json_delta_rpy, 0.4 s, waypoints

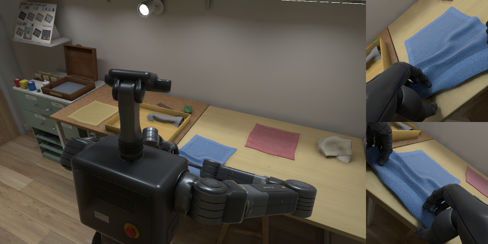R 415 -82 770, 11 19 -98, 98 16 14, 37, tips 15 21 124, 21 72 125, 4 73 125, -12 73 122, -27 74 109. L 444 95 775, -3 -10 -99, -99 15 1, 32, tips 15 -24 124, 21 -71 126, 4 -71 125, -13 -70 122, -28 -71 110. Base. Camera -379 -359 1602, 76 36 -54, 43 -90 -1

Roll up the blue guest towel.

{"right": {"position": {"x": 0.1, "y": -0.5, "z": -0.5}, "rotation": {"roll": 0.0, "pitch": 0.1, "yaw": -0.1}, "thumb": {"thumb_x": 0.2, "thumb_y": 0.0, "thumb_z": 0.0}, "index": {"index_x": 0.0, "index_y": -0.7, "index_z": 0.0}, "middle": {"middle_x": -0.2, "middle_y": -0.4, "middle_z": 0.0}, "ring": {"ring_x": 0.0, "ring_y": 0.6, "ring_z": 0.0}, "little": {"little_x": -0.1, "little_y": -0.3, "little_z": 0.0}}, "left": {"position": {"x": 1.9, "y": 13.7, "z": -0.3}, "rotation": {"roll": 0.4, "pitch": 0.7, "yaw": 0.0}, "grip": 0.31, "thumb": {"thumb_x": -0.1, "thumb_y": -0.4, "thumb_z": 0.0}, "index": {"index_x": -0.6, "index_y": 2.5, "index_z": -0.5}, "middle": {"middle_x": 1.1, "middle_y": 1.5, "middle_z": 0.5}, "ring": {"ring_x": 0.0, "ring_y": 0.8, "ring_z": 0.0}, "little": {"little_x": 0.5, "little_y": 0.7, "little_z": 0.0}}}
